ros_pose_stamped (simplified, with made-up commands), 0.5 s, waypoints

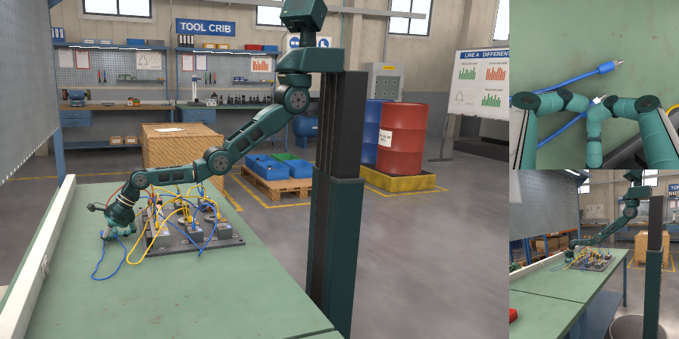R 706 -17 859, 24 -49 -84, -58 -76 28, 4, tips 0 -16 137, 1 0 129, -12 7 136. Base. Camera 569 1319 1414, -25 -94 -24, -97 26 2
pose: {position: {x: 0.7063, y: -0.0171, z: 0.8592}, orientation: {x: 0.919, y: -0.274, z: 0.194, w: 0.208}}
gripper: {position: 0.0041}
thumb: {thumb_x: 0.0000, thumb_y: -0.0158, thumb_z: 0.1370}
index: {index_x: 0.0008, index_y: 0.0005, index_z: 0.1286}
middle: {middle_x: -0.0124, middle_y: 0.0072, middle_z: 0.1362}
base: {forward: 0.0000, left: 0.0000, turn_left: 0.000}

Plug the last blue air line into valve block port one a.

pose: {position: {x: 0.7053, y: -0.0154, z: 0.9097}, orientation: {x: 0.935, y: -0.267, z: 0.157, w: 0.174}}
gripper: {position: 0.0000}
thumb: {thumb_x: 0.0000, thumb_y: -0.0051, thumb_z: 0.1296}
index: {index_x: 0.0007, index_y: 0.0003, index_z: 0.1291}
middle: {middle_x: -0.0015, middle_y: 0.0002, middle_z: 0.1293}
base: {forward: 0.0000, left: 0.0000, turn_left: -0.001}
